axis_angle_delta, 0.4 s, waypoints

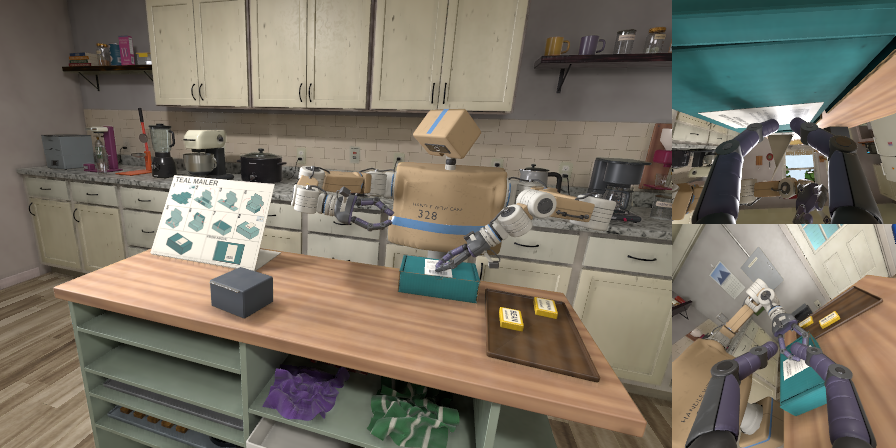R 484 -165 223, -9 99 -13, 74 -2 -67, 14, tips 0 -15 146, 0 16 147. L 431 -8 79, 1 -75 -66, 100 1 1, 12, tips 0 15 146, 0 -13 146. Base. Camera 1452 -41 468, -93 -26 -27, -28 96 3

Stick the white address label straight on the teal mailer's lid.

right position: 0.1 0.0 -0.1; rotation: -0.28 0.95 -0.12 0.1; gripper: 1.4; thumb: 0.0 0.0 -0.1; index: 0.0 0.0 0.0
left position: 0.1 0.0 -0.7; rotation: 0.90 0.31 0.32 0.6; gripper: 1.5; thumb: 0.0 0.0 0.0; index: 0.0 -0.2 0.2
base: 0.0 0.0 0.0
